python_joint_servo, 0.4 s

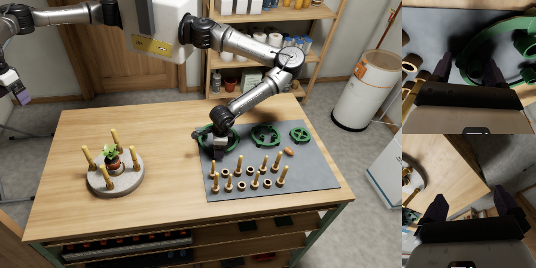R joints 100 35 -90 77 96 -97 42, 619 -234 281, 0 0 -100, 0 -100 0, 94. L joints 84 86 -110 122 75 -68 -29, 343 441 37, 0 0 -100, -93 -37 0, 66. Torso joints 357. Base. Camera 1030 642 882, -63 -26 -73, -40 92 2
right.servo_j([1.742, 0.619, -1.572, 1.342, 1.684, -1.698, 0.731])
right.gripper.move(0.094)
left.servo_j([1.461, 1.508, -1.921, 2.137, 1.304, -1.191, -0.506])
left.gripper.move(0.066)
torso.move(0.357)
base.move(0.000, 0.000, 0.000)

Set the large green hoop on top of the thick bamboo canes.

left.servo_j([1.444, 1.497, -1.929, 2.126, 1.289, -1.169, -0.499])
left.gripper.move(0.026)
